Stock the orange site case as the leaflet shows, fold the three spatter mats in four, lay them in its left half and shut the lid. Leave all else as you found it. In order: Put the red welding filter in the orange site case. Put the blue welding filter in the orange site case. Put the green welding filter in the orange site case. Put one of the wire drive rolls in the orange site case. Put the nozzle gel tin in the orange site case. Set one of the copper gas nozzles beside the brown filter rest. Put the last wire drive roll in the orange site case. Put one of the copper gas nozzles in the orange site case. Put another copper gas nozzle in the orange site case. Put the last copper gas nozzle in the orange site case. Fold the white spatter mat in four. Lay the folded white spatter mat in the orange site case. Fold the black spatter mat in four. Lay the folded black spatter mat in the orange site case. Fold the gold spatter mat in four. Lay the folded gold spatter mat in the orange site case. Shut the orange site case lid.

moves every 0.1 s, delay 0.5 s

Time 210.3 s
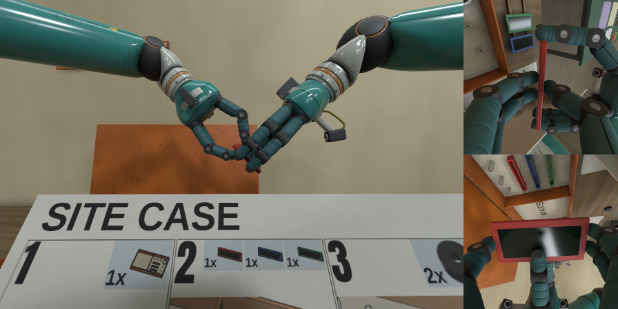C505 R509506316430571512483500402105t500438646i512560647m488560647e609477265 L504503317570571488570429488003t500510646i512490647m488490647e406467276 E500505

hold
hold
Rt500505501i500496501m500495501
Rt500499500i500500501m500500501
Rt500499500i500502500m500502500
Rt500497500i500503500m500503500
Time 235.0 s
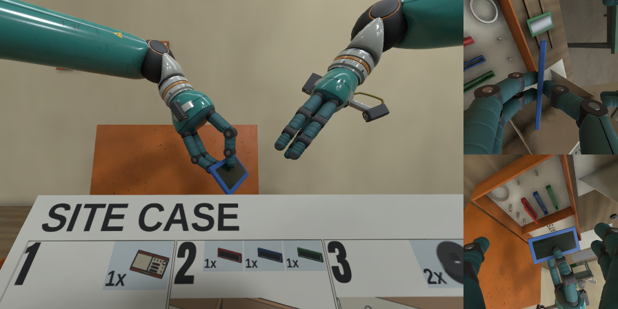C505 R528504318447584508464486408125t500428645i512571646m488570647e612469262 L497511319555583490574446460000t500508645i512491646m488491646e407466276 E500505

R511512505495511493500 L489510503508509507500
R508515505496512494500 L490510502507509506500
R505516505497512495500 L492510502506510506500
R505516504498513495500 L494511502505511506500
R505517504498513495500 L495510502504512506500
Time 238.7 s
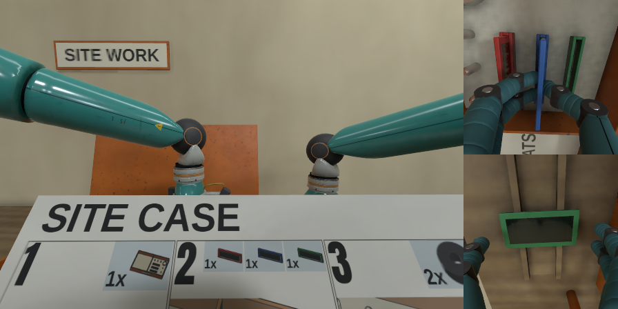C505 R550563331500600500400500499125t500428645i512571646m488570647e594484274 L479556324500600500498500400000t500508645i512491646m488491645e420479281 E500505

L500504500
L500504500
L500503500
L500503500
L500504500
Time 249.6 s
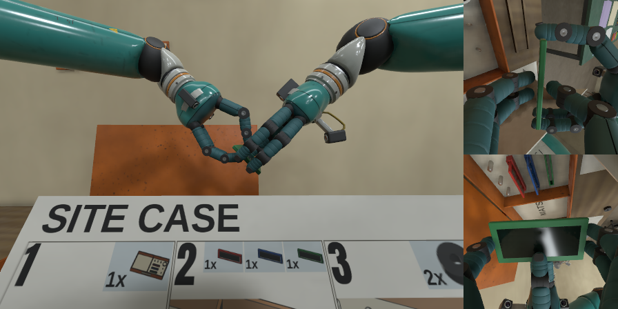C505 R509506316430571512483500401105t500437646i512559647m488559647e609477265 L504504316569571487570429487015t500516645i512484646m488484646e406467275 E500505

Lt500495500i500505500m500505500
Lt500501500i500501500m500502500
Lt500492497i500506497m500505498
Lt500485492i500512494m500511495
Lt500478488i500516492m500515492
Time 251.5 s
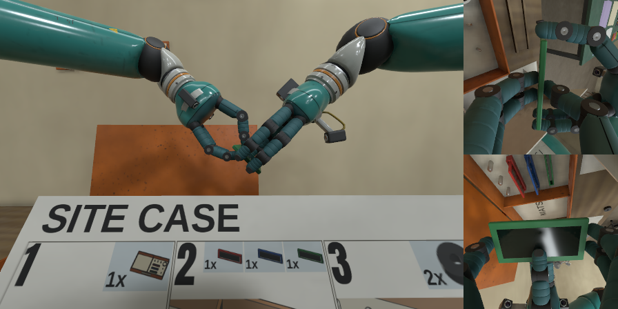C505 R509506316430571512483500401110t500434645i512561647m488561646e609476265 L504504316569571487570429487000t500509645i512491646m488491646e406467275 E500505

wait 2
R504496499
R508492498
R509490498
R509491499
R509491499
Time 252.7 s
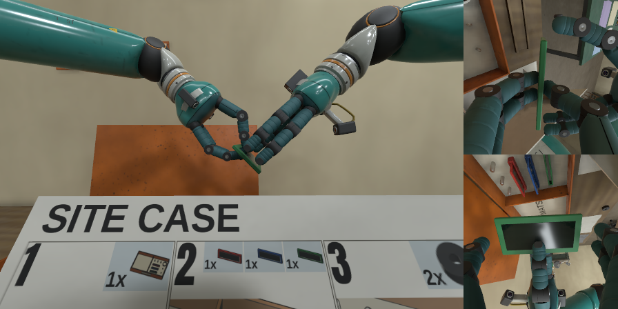C505 R513502315430571512483500401126t500428645i512571647m488571646e611475263 L504504316570571487570429487000t500509645i512491646m488491646e406467275 E500505

R507499500497503497500 L495505500504504503500
R511499501495505495500 L492507500506506505500
R514499501493506494500 L490509500507508506500
R515498501492507494500e500487499 L489510500508509507500
R515499501492507493500e499487499 L489511500508509507500
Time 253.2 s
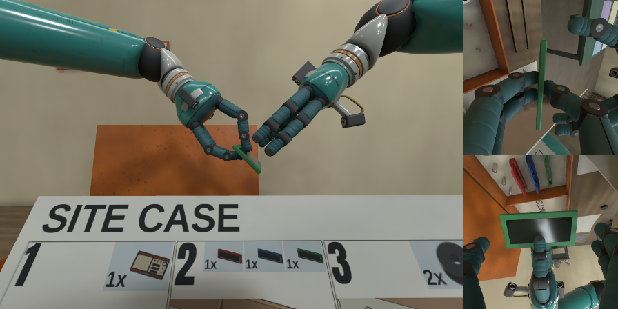C505 R515500315430571512483500401126t500428645i512571647m488571646e612474262 L504504316569571487570429487000t500509645i512491646m488491646e406467275 E500505

R515499501492507493500e498489500 L490510500508509507500
R514498501492507494500 L489510500508509507500
R515499501492507494500 L489512500508509507500
R515498501492506493500 L489511500509509507500
R514499502492506493500 L489510500509509507500
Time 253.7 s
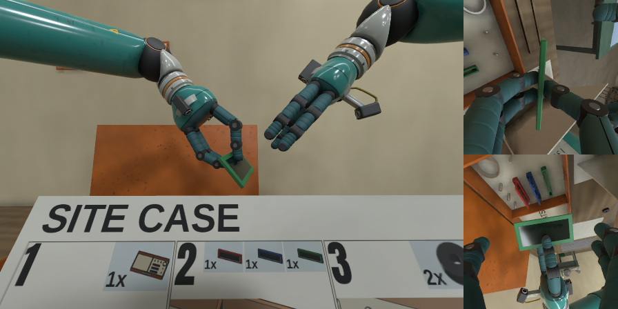C505 R522499315438577510473491404126t500428645i512571647m488571646e613469261 L500508316561578488573438471000t500509645i512491646m488491646e406466275 E500505

R514499501492507493500 L489510500508509507500
R514499501494508494500 L489510500508509507500
R514499502495508495500 L490510500508509507500e498494498
R514500503497509496500 L491510499507509506500e499495498
R513501503500511497500 L492510499506510506500
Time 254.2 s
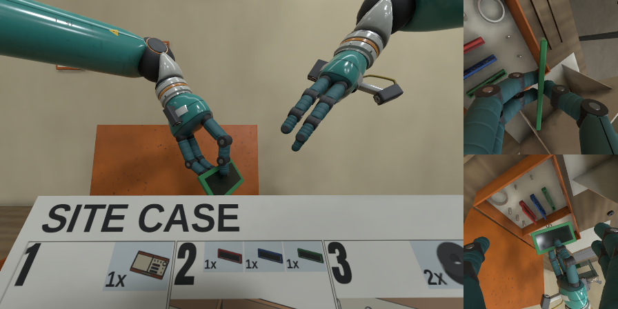C505 R530499315449586506459481410126t500428645i512571647m488571646e612465261 L494514317549587491573454450000t500509645i512491646m488491646e406465275 E500505

R512500503502512497500 L493510498505511506500
R512502503502512497500 L495511497504512506500
R511501504502511498500 L496510497503512505500
R512501504502512498500 L496510497502512505500
R512501503502512497500 L496510497502513505500
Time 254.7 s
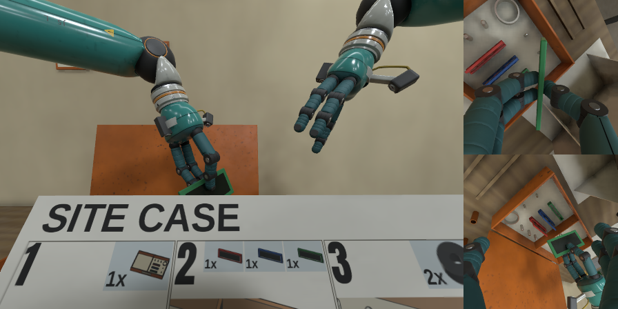C505 R538499316458591503445477420126t500428645i512571647m488571646e611462261 L488520317537593497568472432000t500509645i512491646m488491646e405463274 E500505

R512501503502512498500 L497509497502513505500
R511501504502511498500 L497509497502512506500
R512501504502512498500e504493493 L497509497503512506500
R512501503502512497500 L497509497503513505500
R511501503502512497500 L496510496502513505500
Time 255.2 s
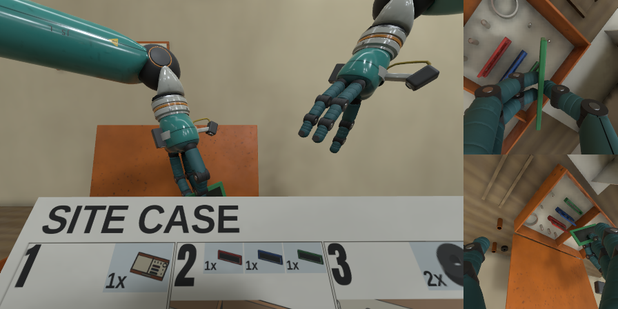C505 R545500318464592515427482434126t500428645i512571647m488571646e615460256 L484526316526596497553483417000t500509645i512491646m488491646e406464275 E500505

R511501504502512498500 L496510496502513505500
R511501504503511498500 L497509497502513505500
R512501504503511498500 L497509497502512506500
R512501503502512497500 L496510497502512506500
R512501503502512497500 L497512497503512505500
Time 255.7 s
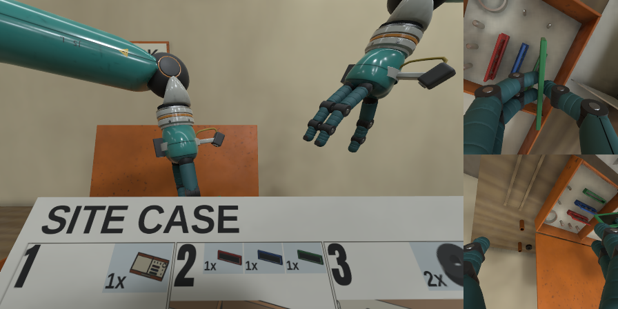C505 R551500321473593526414488451126t500428645i512571647m488571646e618457253 L482531314516599497533492406000t500509645i512491646m488491646e409465276 E500505

R511501504502512498500 L497516497502510504500
R511501504502512498500 L498523498501507503500e503507502
R511501504502511498500 L499529499501504502500e504511503
R510501503502510498500 L499531500e503514503
R509501503502509498500 L500529500
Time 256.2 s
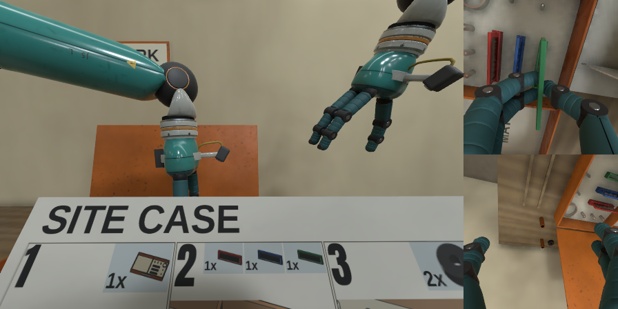C505 R558500323483592535404494471126t500428645i512571647m488571646e620456250 L480536312505600498510497401000t500509645i512491646m488491646e412466278 E500505

R507501502501507498500 L500522500
R505500501501505499500 L500515500t500481490i500516493m500516492
R502500501 L500508500
hold
hold
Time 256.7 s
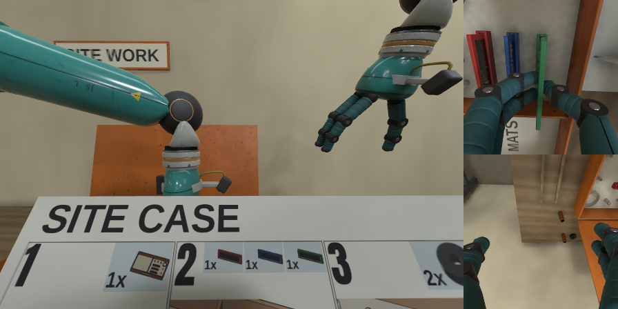C505 R564501325495591541400498492126t500428645i512571647m488571646e620455250 L479549311500600500498500400000t500509645i512491646m488491646e414471279 E500505

hold
L499501500
L499502500
L499503500
L499504500
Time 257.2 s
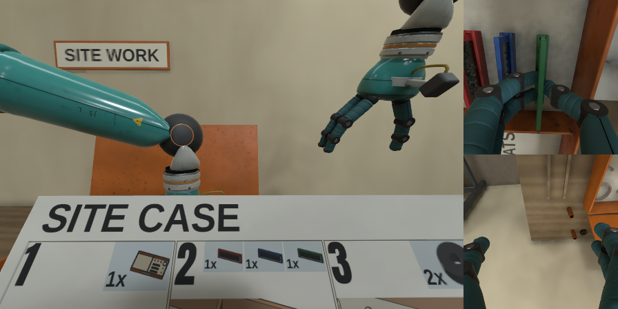C505 R567501326500591543400500500126t500428645i512571647m488571646e620455250 L479556311500600500498500400000t500509645i512491646m488491646e415475279 E500505

L500504500
L500504500
L500504500
L500504500
L500503501
L500503500
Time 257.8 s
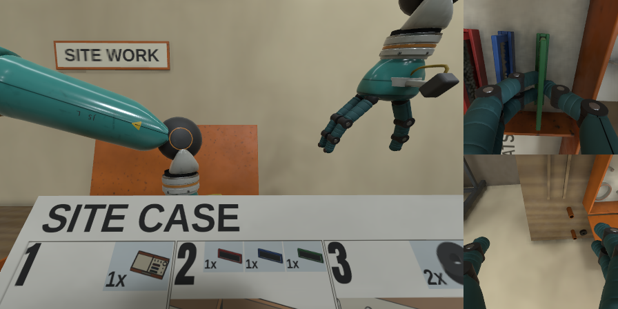C505 R567501326500591542400500499126t500428645i512571647m488571646e620455250 L479558311500600500499500400000t500509645i512491646m488491646e414476279 E500505

L500504500
L500504500
L500504500
L501504500
L500504500
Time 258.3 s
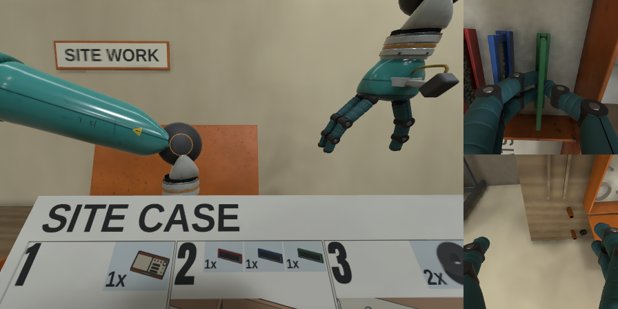C505 R566501326500591542400500499126t500428645i512571647m488571646e620455250 L478560312500600500499500400000t500509645i512491646m488491646e415477280 E500505

L500503500
L500503500
L500504500
L500505499
L500507499
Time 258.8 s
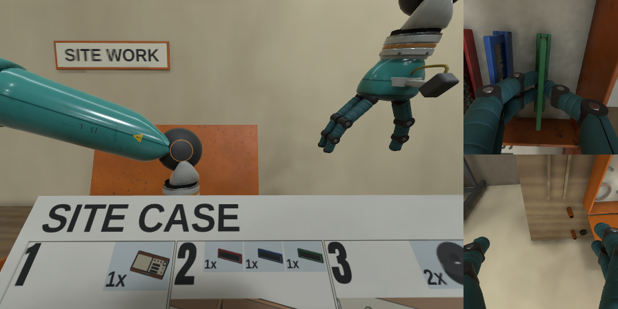C505 R567501326500591543400500499126t500428645i512571647m488571646e620455250 L479562312500600500498500400000t500509645i512491646m488491646e415479280 E500505

hold
L500500500
hold
hold
hold
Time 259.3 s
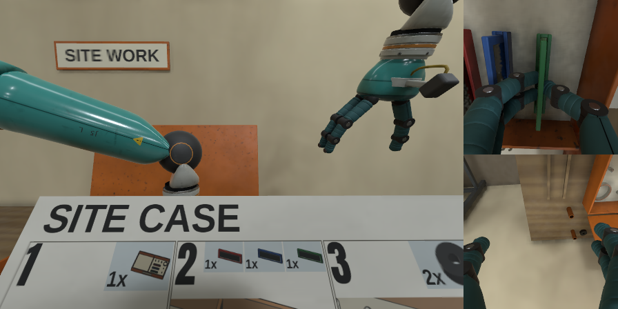C505 R567501326500590543400500499126t500428645i512571647m488571646e620455250 L479563312500600500498500400000t500509645i512492646m488492646e415479280 E500505

hold
hold
Lt500489495i500509496m500509496
Lt500499500i500501500m500501500
Lt500501500i500499500m500499500
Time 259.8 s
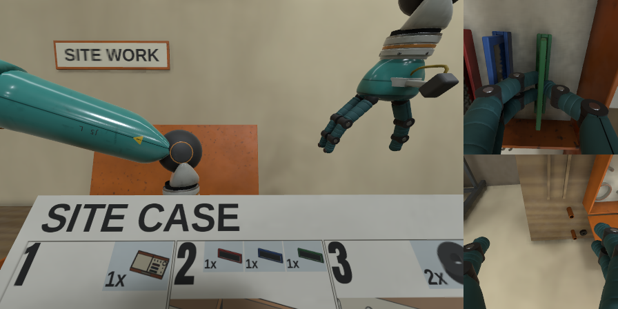C505 R566501326500591542400500499126t500428645i512571647m488571646e620455250 L479563312500600500498500400000t500509645i512492646m488491646e415479280 E500505

Lt500502500i500498500m500498500
Lt500503500i500497500m500497500
hold
Li500498500m500498500
Lt500502500i500498500
Lm500499500
hold
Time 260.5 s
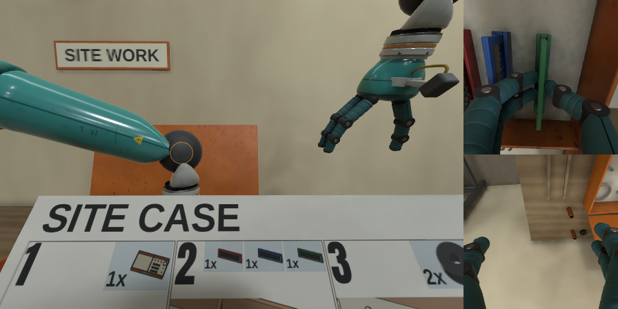C505 R567501326500591543400500499126t500428645i512571647m488571646e620455250 L479563311500600500498500400005t500511645i512489647m488489646e415479280 E500505

Lt500504500i500496500m500496500
hold
hold
hold
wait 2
L500490500t500501500m500499500
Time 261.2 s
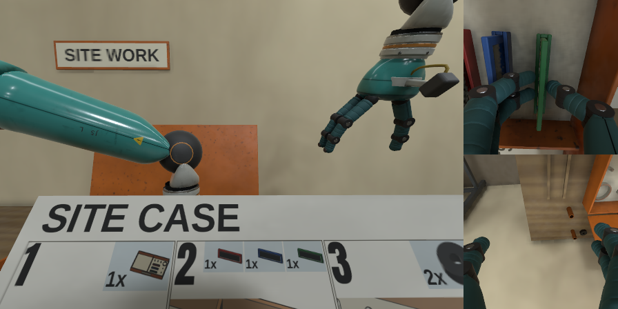C505 R567501326500590543400500499126t500428645i512571647m488571646e620455250 L479563312500600500498500400014t500516645i512485647m488485646e415479280 E500505

L500478500t500502500i500498500m500498500
L499466500
L496462499t500503500i500497500m500497500
L486466499500498500500t500502500
L475475499499496500500t500503500i500497500m500497500
L464485500499494500500
L457492500500493500500t500503500i500497500m500497500
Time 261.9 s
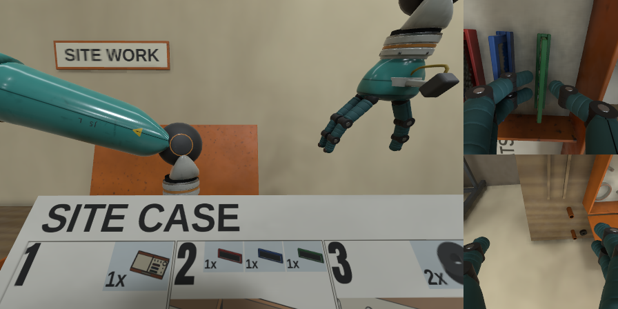C505 R567501326500591542400500499126t500428645i512571647m488571646e620455250 L479560312500600500499500400019t500518645i512483647m488483646e414477279 E500505

L454495499500492500500
L454495499500492500500t500503500i500497500m500497500e469492479
L454495499500492500500e471492478
L455495498500492500500t500503500i500497500m500497500e473494477
L455496496499492500500e475495476
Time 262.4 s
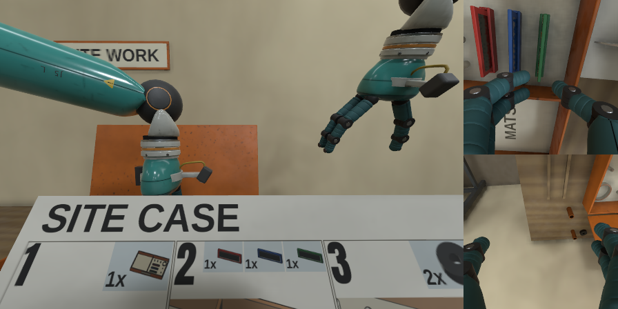C505 R567501326499591542400500499126t500428645i512571647m488571646e620455250 L468543311500600500504500400027t500522645i512479647m488479646e405468275 E500505

L456496493499492500500t500503500i500497500m500497500
L459500486500491500500
L463503478500490501500t500502500i500498500m500497500
L466504473500488501500m500498500
L467505469500488500500t500502500i500498500m500498500
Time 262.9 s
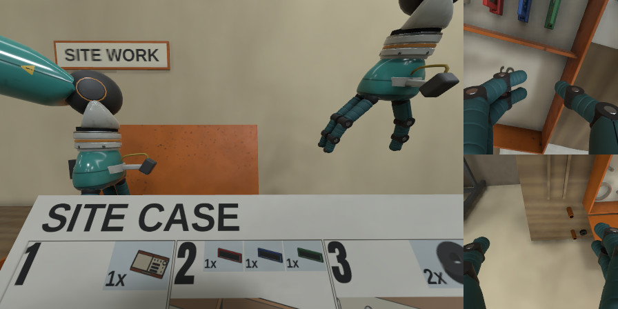C505 R567501326499591543400500499126t500428645i512571647m488571646e620455250 L444540311500600501519500402034t500526646i512475647m488475646e387464263 E500505

L466506468499488500500
L466506468499488500500t500502500i500497500m500498500
L467506469500488500500
L467506468500488500500t500502500i500497500m500497500
L467506468499488500500t500502500m500498500
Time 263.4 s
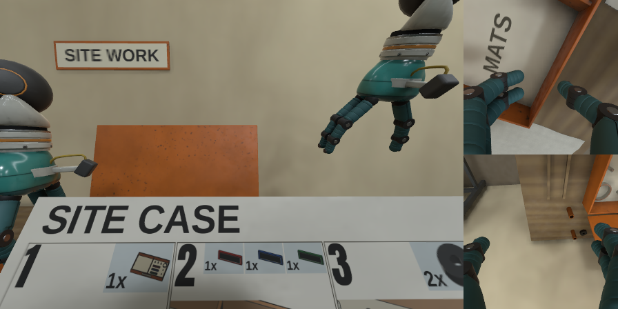C505 R567501326500591542400500499126t500428645i512571647m488571646e620455250 L424540304500600500534500406040t500529646i512472647m488472646e374462247 E500505

L468506469500488500500t500503500i500498500m500498500
L471508468500489500500
L476511466499489501500t500502500i500498500m500498500
L486516464499489501500m500498500
L496520463500489500500t500502500i500498500m500497500
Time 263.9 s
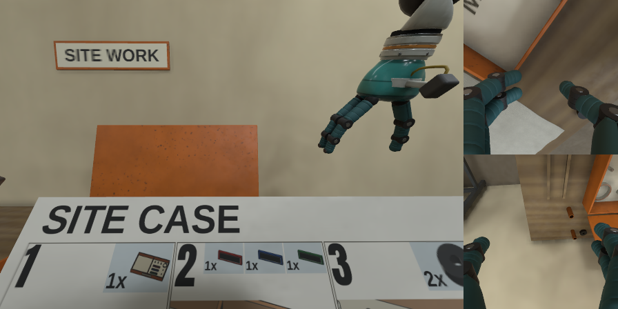C505 R567501326499591543400500499126t500428645i512571647m488571646e620455249 L405543286500600500555500416045t500531646i512469647m488470647e364459225 E500505

L501523462500489500500
L503524462500489500500t500502500i500498500m500498500
L503522466500490500500
L503518471500492500500t500502500i500498500m500499500
L502514478500494500500t500501500
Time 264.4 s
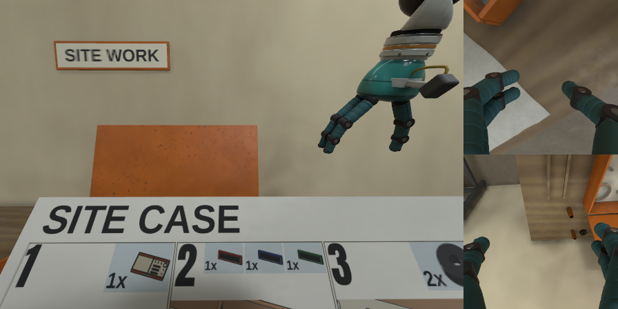C505 R567501326499591543400500499126t500428645i512571647m488571646e620455250 L390548269500600500572500430050t500534645i512467647m488467646e362455206 E500505

L502510485500496500500e500502494
L501505492
hold
hold
hold
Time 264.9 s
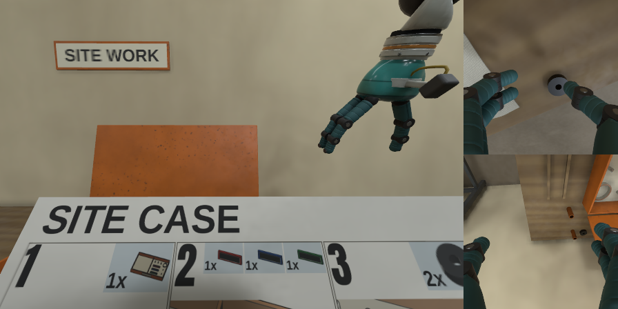C505 R567501326500591543400500499126t500428645i512571647m488571646e620455250 L391561247500600500585500447055t500537645i512465647m488465646e363453198 E500505

L501503498
L502505497
L504508495
L505510494
L505510494
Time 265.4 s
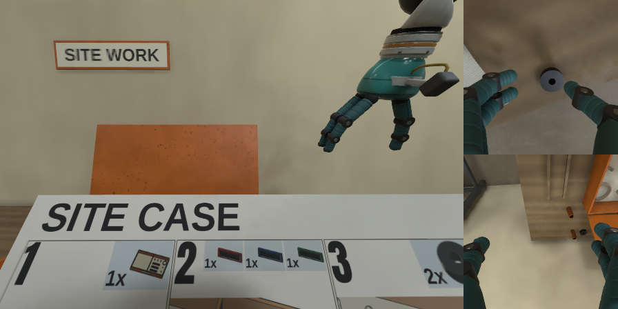C505 R566501326500590543400500499126t500428645i512571647m488571646e620455250 L391563243500600501586500450056t500537645i512464647m488464646e363453197 E500505

L505508494
L504506496
L502504498
L501502499
hold
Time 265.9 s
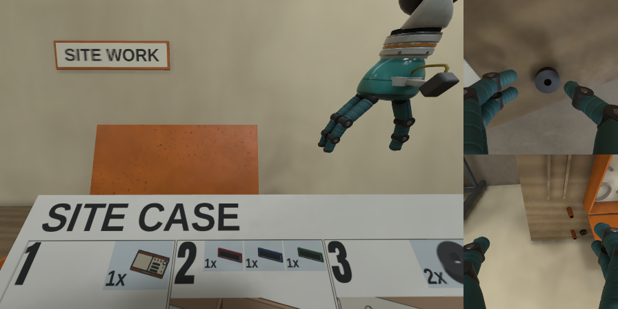C505 R567501326500591543400500499126t500428645i512571647m488571646e620455250 L393566242500600500586500450056t500537645i512464647m488464646e362454199 E500505

hold
L500501499
L500503500
L500504500
L500503500
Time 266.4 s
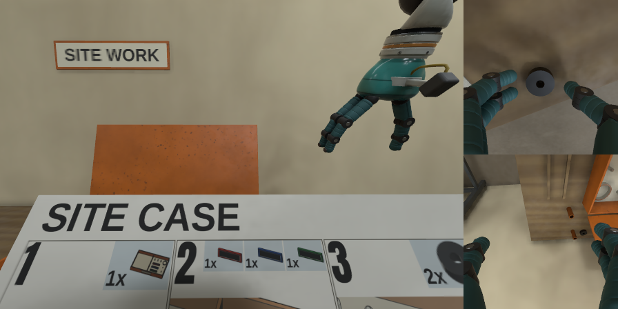C505 R566501326500591543400500499126t500428645i512571647m488571646e620455250 L395570239500600500586500450056t500537645i512464647m488464646e362455201 E500505

L500503500
L500504500
L500504500
L500504500
L499503500
L500500500
